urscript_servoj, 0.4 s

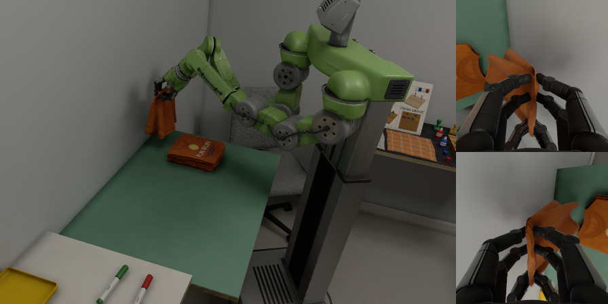R joints 43 -2 65 79 151 133 -56, 516 -493 320, 63 -15 -76, -68 35 -64, 2, tips 17 -10 145, 18 8 144, -18 8 144, -18 -10 145. L joints -52 54 28 34 145 90 -5, 573 -384 320, 50 -42 -76, 68 -35 64, 3, tips 19 12 145, 18 -8 143, -18 -8 144, -18 10 145. Torso joints 696. Base. Camera 657 1083 1001, -23 -81 -54, -97 20 10
servoj([0.7485, -0.0334, 1.1420, 1.3860, 2.6275, 2.3146, -0.9847]) # right
rq_move(252) # right
set_thumb([0.017, -0.010, 0.145]) # right
set_index([0.018, 0.008, 0.144]) # right
set_middle([-0.018, 0.008, 0.144]) # right
set_ring([-0.018, -0.010, 0.145]) # right
servoj([-0.9150, 0.9366, 0.4930, 0.5854, 2.5330, 1.5689, -0.0850]) # left
rq_move(249) # left
set_thumb([0.019, 0.012, 0.145]) # left
set_index([0.018, -0.008, 0.143]) # left
set_middle([-0.018, -0.008, 0.144]) # left
set_ring([-0.018, 0.010, 0.145]) # left
set_torso([0.696])
set_base([0.000, 0.000, 0.0000])

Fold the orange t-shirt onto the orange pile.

servoj([0.7426, -0.0427, 1.0751, 1.4299, 2.6955, 2.2137, -0.9275]) # right
rq_move(255) # right
set_thumb([0.019, 0.017, 0.129]) # right
set_index([0.018, -0.028, 0.118]) # right
set_middle([-0.018, -0.029, 0.118]) # right
set_ring([-0.018, 0.028, 0.119]) # right
servoj([-0.9073, 0.9234, 0.4623, 0.5982, 2.5573, 1.5011, -0.0578]) # left
rq_move(255) # left
set_thumb([0.018, -0.016, 0.129]) # left
set_index([0.018, 0.027, 0.119]) # left
set_middle([-0.018, 0.028, 0.118]) # left
set_ring([-0.018, -0.029, 0.118]) # left
set_base([0.000, 0.000, -0.0001])
